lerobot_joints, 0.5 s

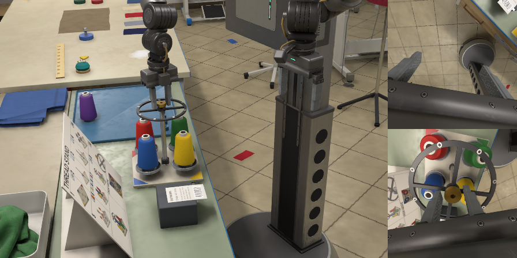R joints 103 -2 -118 91 -61 12 95, 500 -13 245, 0 0 -100, -100 2 0, 39. L joints -14 124 11 125 -65 24 138, 367 478 412, 0 0 -100, 0 -100 0, 110. Torso joints 897. Base. Camera 1231 1393 984, -46 -76 -47, -85 53 -3
{"right_j1.pos": 102.9, "right_j2.pos": -1.9, "right_j3.pos": -118.1, "right_j4.pos": 91.4, "right_j5.pos": -61.2, "right_j6.pos": 12.1, "right_j7.pos": 94.5, "right_grip.pos": 36, "left_j1.pos": -14.0, "left_j2.pos": 124.3, "left_j3.pos": 11.3, "left_j4.pos": 125.1, "left_j5.pos": -65.4, "left_j6.pos": 23.7, "left_j7.pos": 138.0, "left_grip.pos": 100, "t1.pos": 897.4, "forward.pos": 0.0, "left.pos": 0.0, "turn_left.pos": 0.0}

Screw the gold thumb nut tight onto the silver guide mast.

{"right_j1.pos": 108.3, "right_j2.pos": -5.2, "right_j3.pos": -127.4, "right_j4.pos": 92.9, "right_j5.pos": -50.2, "right_j6.pos": 16.4, "right_j7.pos": 38.8, "right_grip.pos": 36, "left_j1.pos": -14.0, "left_j2.pos": 124.3, "left_j3.pos": 11.3, "left_j4.pos": 125.1, "left_j5.pos": -65.4, "left_j6.pos": 23.6, "left_j7.pos": 138.0, "left_grip.pos": 100, "t1.pos": 897.4, "forward.pos": 0.1, "left.pos": 0.0, "turn_left.pos": 0.0}
